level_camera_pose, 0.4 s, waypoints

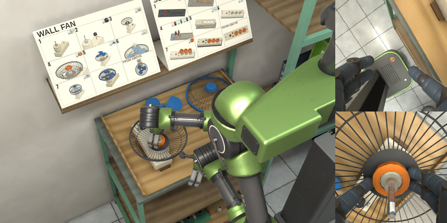R -57 1341 973, -1 100 0, -36 0 -93, 51, tips 0 -35 145, 12 33 146, -12 33 147. L 85 1357 805, -20 98 -7, 17 10 98, 51, tips 0 35 145, 12 -34 147, -12 -34 147. Base. Camera 2354, -1 77 64, 100 1 0
R486835493499600500464500407051t500500500i500500500m500500500 L521839451480598493517510598051t500500500i500500500m500500500 B500500500

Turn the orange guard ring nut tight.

R486835493500600500561500420060t500497500i500503500m500504500 L522839451480598493517510598052t500500501
